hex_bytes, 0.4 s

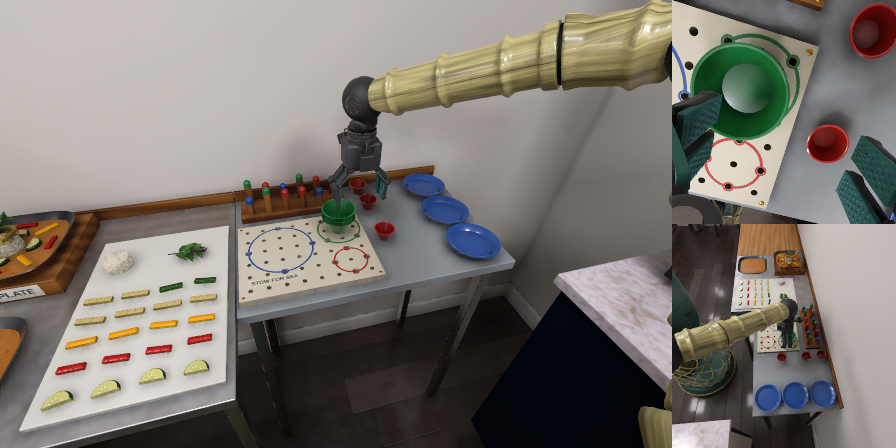R 56 434 648, 0 100 0, 97 0 24, 100. Base. Head -4 39. Camera 546, 0 63 78, 100 0 0

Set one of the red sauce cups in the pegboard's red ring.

6D6ACF9E5800800800654800800800800800
